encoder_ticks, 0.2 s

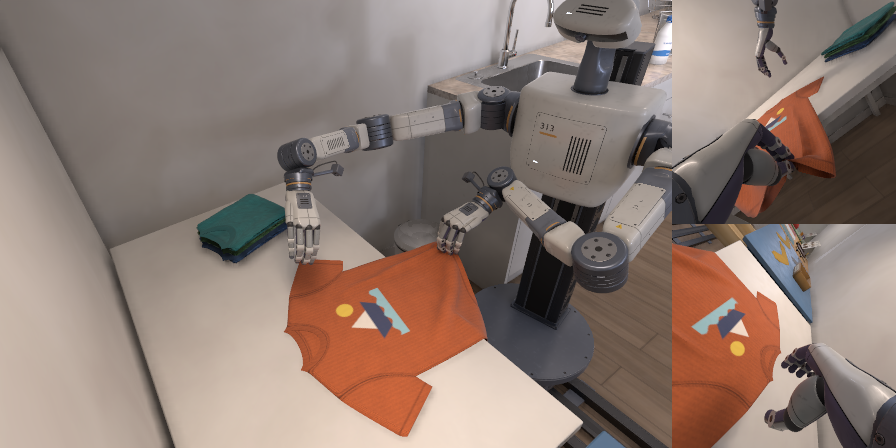R joints 79 44 -61 57 98 -69 -63, 722 -332 929, 28 -7 -96, 42 90 6, 67, tips 15 7 125, 21 90 126, 4 90 125, -12 88 122, -28 91 109. L joints 69 -2 -100 118 9 -103 96, 392 -151 822, 35 -11 -93, -89 27 -37, 0, tips 16 -42 125, 22 -54 127, 6 -52 126, -12 -47 122, -28 -49 109. Torso joints 584. Base. Camera 1179 300 1567, -54 -60 -59, -70 71 -8
2951,2550,1352,2698,3158,1268,1331,67,15,7,125,21,90,126,4,90,125,-12,88,122,-28,91,109,2831,2031,913,3395,2149,872,3136,0,16,-42,125,22,-54,127,6,-52,126,-12,-47,122,-28,-49,109,584,0,0,2048

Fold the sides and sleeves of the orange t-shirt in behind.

2948,2504,1323,2626,3172,1308,1271,62,15,10,124,21,88,126,4,85,125,-12,85,122,-28,87,109,2832,2031,915,3397,2150,872,3135,0,21,-83,100,18,-27,113,5,-40,119,-12,-47,122,-28,-49,109,583,0,0,2048
